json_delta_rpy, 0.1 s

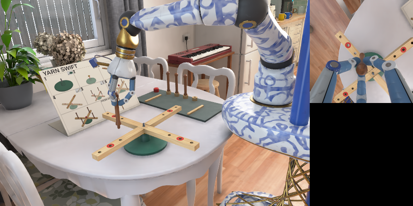R 427 457 208, 19 21 -96, 34 -93 -14, 8, tips 0 -11 145, 11 6 145, -11 7 145. Base. Camera -166 961 499, 60 -71 -37, -78 -63 -6

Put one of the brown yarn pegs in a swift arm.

{"arm": {"position": {"x": -1.4, "y": 12.5, "z": -2.9}, "rotation": {"roll": -0.1, "pitch": -0.1, "yaw": 1.2}, "grip": 0.00}}
